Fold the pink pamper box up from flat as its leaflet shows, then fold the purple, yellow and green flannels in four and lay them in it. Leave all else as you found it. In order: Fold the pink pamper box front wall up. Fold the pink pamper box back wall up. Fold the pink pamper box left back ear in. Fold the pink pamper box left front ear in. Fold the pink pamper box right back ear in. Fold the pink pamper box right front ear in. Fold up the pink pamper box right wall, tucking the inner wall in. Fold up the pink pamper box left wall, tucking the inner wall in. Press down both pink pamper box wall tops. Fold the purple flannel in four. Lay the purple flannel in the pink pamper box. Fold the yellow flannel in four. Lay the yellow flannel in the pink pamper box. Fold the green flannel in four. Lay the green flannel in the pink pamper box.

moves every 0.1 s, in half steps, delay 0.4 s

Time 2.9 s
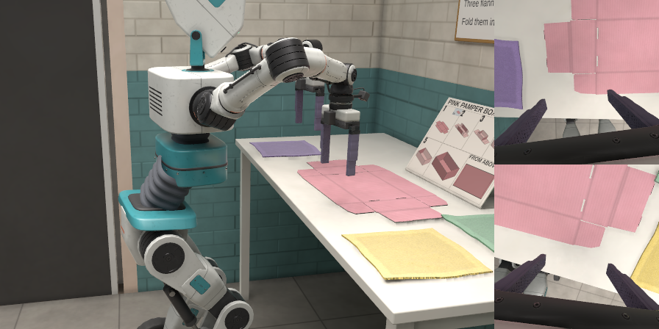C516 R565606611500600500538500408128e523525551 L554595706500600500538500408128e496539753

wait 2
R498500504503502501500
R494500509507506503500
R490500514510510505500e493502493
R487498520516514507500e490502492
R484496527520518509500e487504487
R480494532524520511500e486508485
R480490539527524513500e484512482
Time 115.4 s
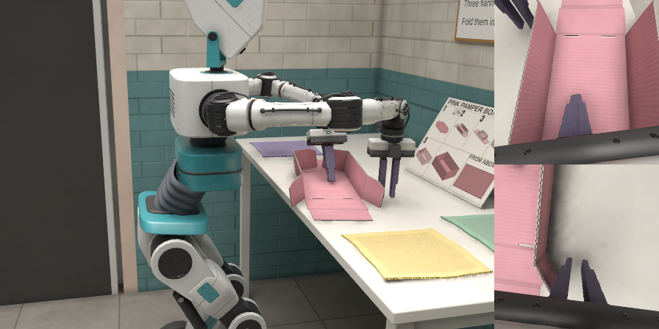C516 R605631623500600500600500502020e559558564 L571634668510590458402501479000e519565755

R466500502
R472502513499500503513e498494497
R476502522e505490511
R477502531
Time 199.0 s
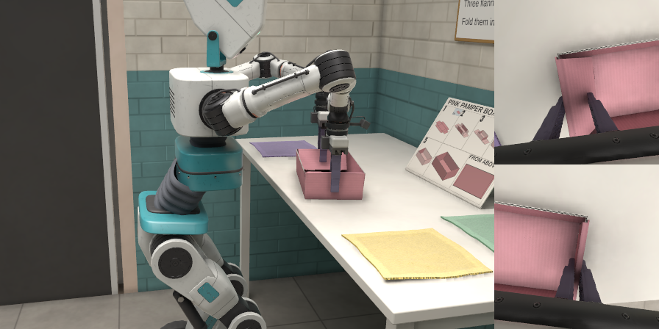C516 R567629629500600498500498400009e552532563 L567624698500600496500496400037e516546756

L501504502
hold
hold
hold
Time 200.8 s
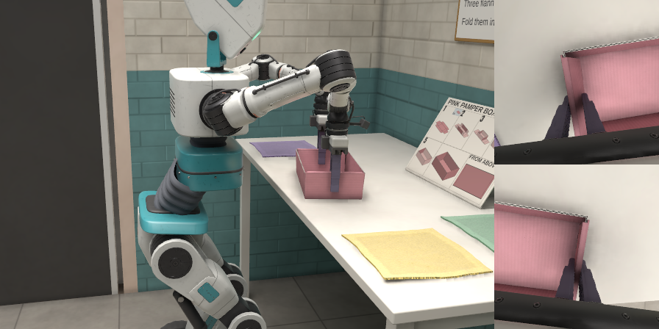C516 R567629630500600499500499400009e552532563 L566627701500600496500496400023e515548757

hold
hold
hold
L501500509503500501500
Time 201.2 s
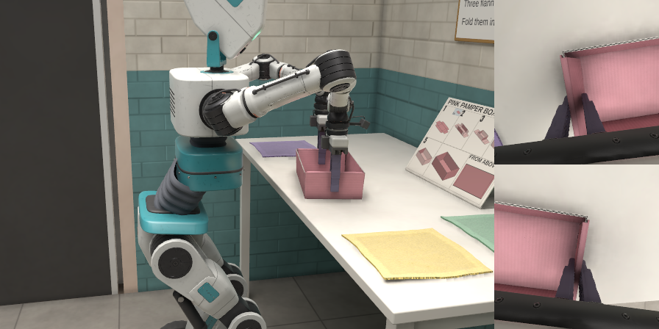C516 R567629630500600499500499400009e552532563 L566627701500600498500498400023e516548757

L500498507498500501500
L500498507496500500500
L501496506493500500492
L501496506
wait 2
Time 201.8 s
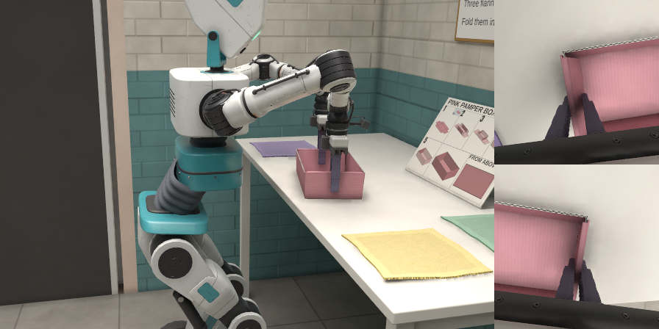C516 R567629630500600499500499400009e552532563 L566627701500600496500496400022e515548757

L500496504503500501492
hold
hold
hold
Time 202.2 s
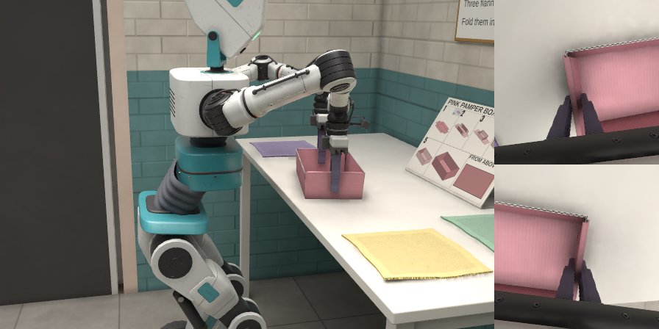C516 R567629630500600499500499400009e552532563 L566626701500600492500492400019e514549759

hold
L502500503498500501500
L501502502496500500500
L501500502493500500492
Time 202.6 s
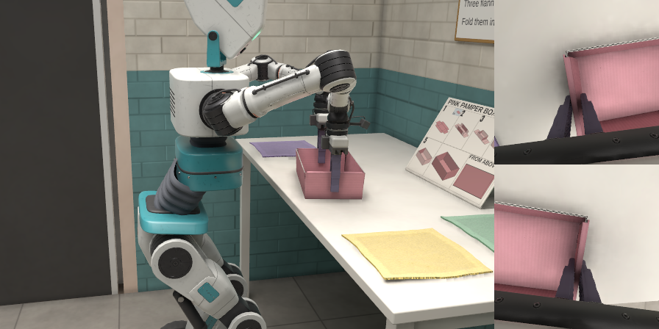C516 R567629630500600499500499400009e552532563 L566626701500600492500492400018e514549759

L500500500
L500500500497500499492
hold
hold
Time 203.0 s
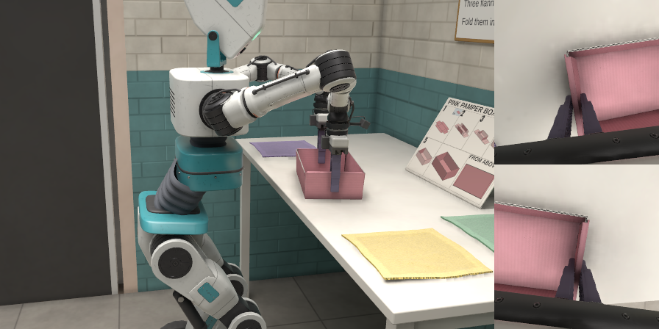C516 R567629630500600498500498400009e552532563 L566626701500599488500488401016e513550761

L502500499
hold
hold
hold
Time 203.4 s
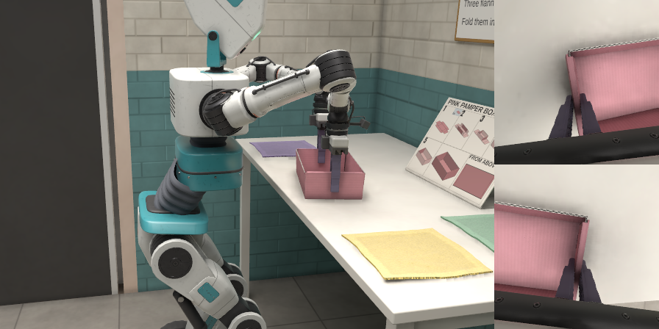C516 R567629630500600498500498400009e552532563 L566626701500599487500487401015e512551761

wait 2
L501500502504500500500
L502500503510500501500
L502500503514500500500
L500500504514500500500e513480480
L500500504513500499500
L500502504513500499500
hold
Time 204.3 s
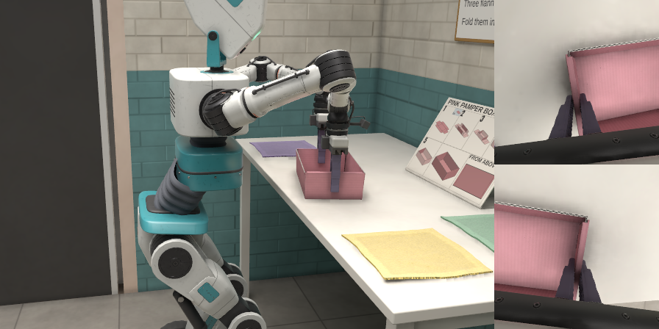C516 R567629630500600498500498400009e552532563 L567626701499599489500489401015e513550760

hold
hold
L500502504
hold
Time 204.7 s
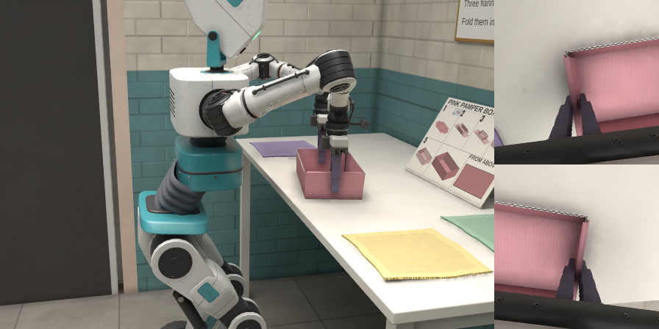C516 R567629630500600498500498400009e552532563 L567626701500600498500498400015e516547756

hold
L499502503507500500510
L499504503507500500505
L499512503507500500500
L499520503509500499500
L500530500510500501500
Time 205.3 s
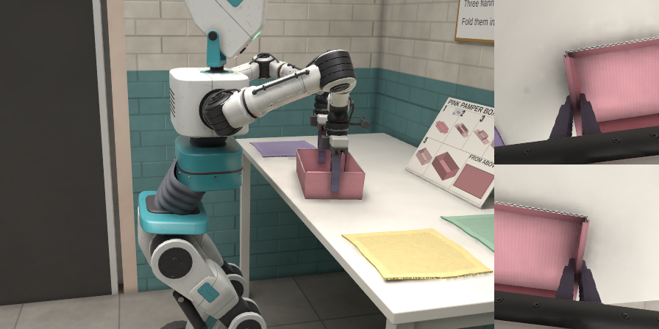C516 R567629630500600498500498400009e552532563 L567626701500600498500498400014e516547756

L500524500507500500500
R500506496 L500516500
L499508503
hold
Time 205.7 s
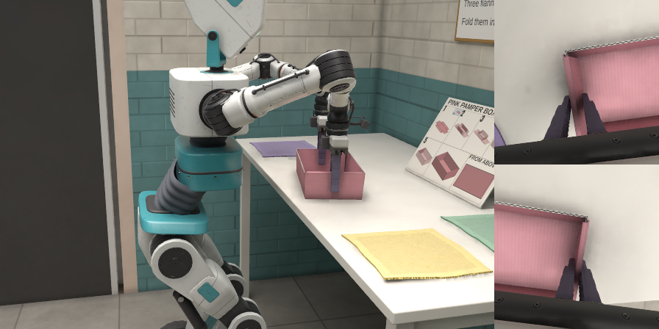C516 R567629630500600498500498400009e552532563 L567629701500600502500502400024e518547754

hold
hold
hold
L500504504503500501491
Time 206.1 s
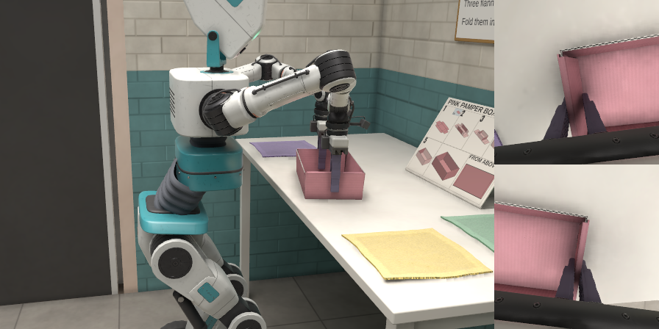C516 R567629630500600498500498400009e552532563 L567631701500600504500504400023e518548754

hold
L500504504506500501492
hold
L498504501507500500495
hold
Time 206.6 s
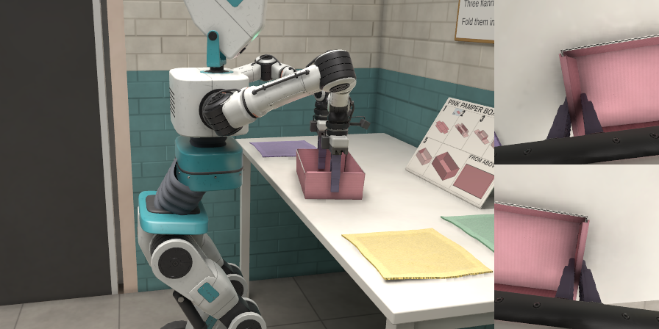C516 R567629629500600498500498400009e552532563 L567631701500600502500502400017e518548755

L500504500506500501500
L500504500503500501500
L501504502500500500496
L499502503498500501500
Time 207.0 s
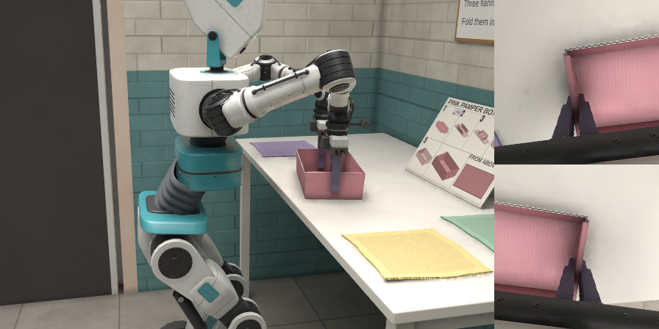C516 R567629629500600498500498400009e552532563 L567631702500600502500502400009e517548755

L499502503496500500500
L501502502496500500500
hold
L500502500496500500500
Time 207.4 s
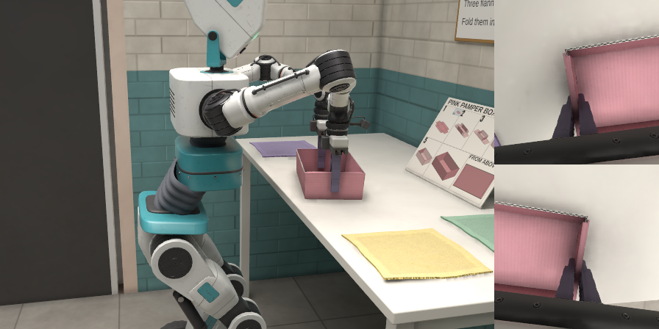C516 R567629629500600498500498400009e552532563 L567631702500600500500500400009e517549756

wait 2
L500504500498500501505
L500506500500500500500
L500508500503500501500
L500512500
L501516502503500501500
L501518502
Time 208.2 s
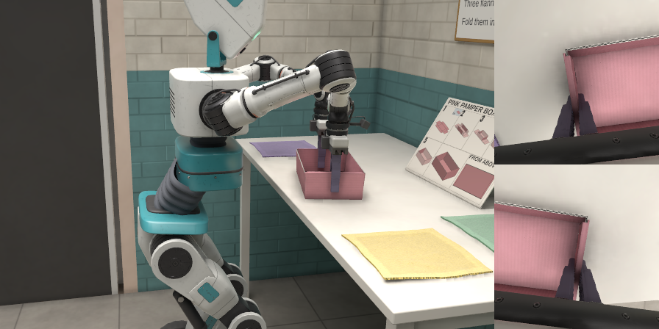C516 R567629629500600498500498400009e552532563 L567631702500600500500500400008e516549756

hold
hold
hold
hold
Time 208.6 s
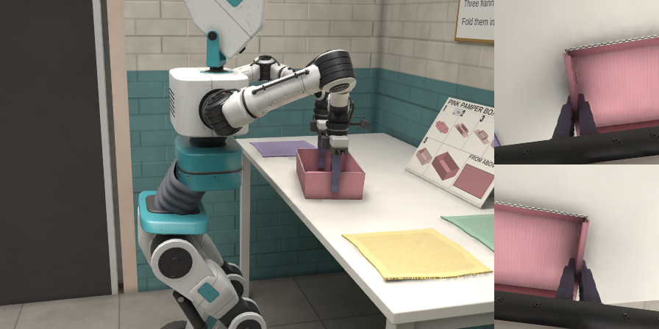C516 R567629629500600498500498400009e552532563 L567631702500600501500501400009e517549756

hold
R499504498498500501500 L500510500500500500490
R500502500503500501519 L500504500498500501519
R500500500 L500502500
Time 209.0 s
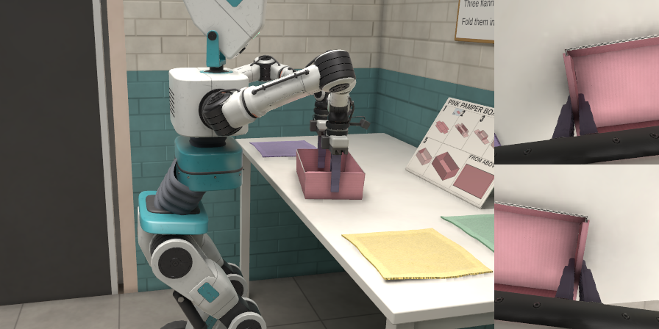C516 R567629629500600498500498400009e552532563 L567631702500600501500501400009e517549756

R500500500500500500500
hold
hold
hold
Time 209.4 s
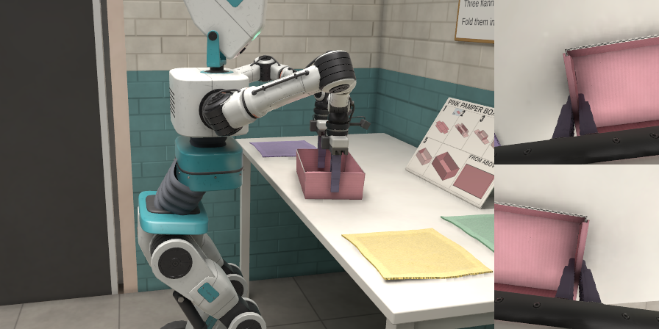C516 R567629629500600500500500400009e552532562 L567631702500600500500500400009e517549756

hold
hold
hold
hold
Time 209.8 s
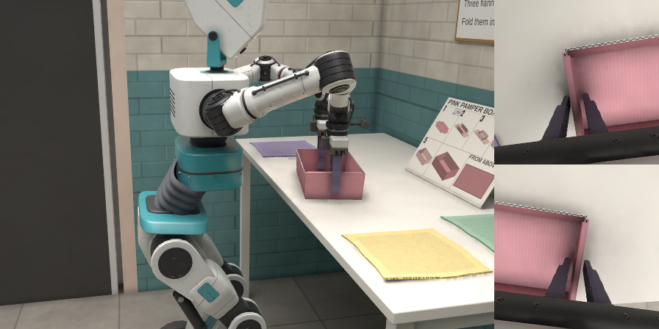C516 R567629629500600500500500400028e551532562 L567631702500600500500500400028e517549756

hold
hold
R499500498
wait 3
R500484500 L500480500
R500464500 L500460500
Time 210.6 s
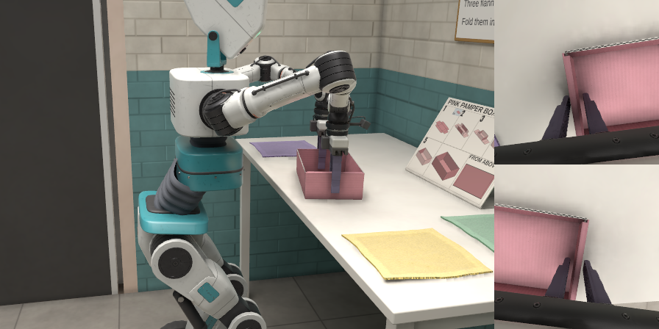C516 R567629629500600500500500400028e551532561 L567631702499600500500500400028e517549756

R498448501 L500442500e493468497
R500440500 L500434500
R499440498 L501434502
R500448496 L500444504
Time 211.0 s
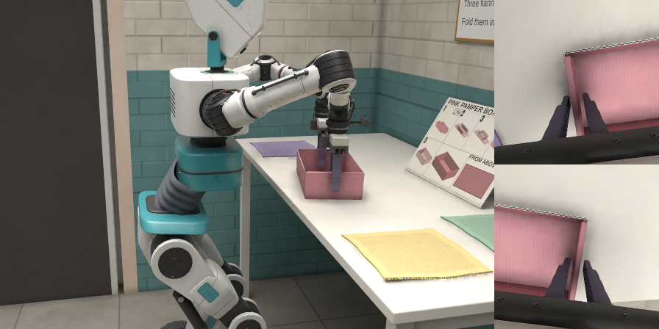C516 R567625629500600500500500400028e550531561 L567627702500600500500500400028e516547756

R500466488 L500462512
R499482484 L499480517
R499496484 L500496519
R500504486 L501504516
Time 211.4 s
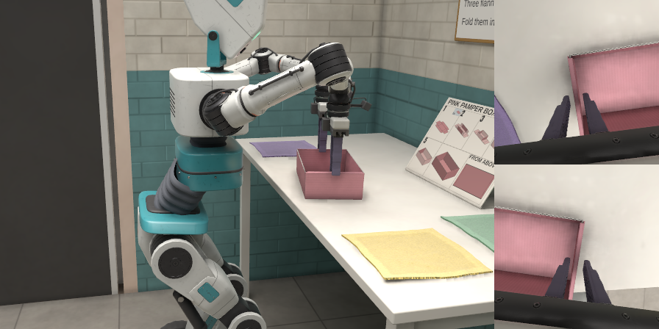C516 R567613629501600500500500400028e548528559 L567614702500600500500500400028e515542756

hold
R501502497
hold
hold
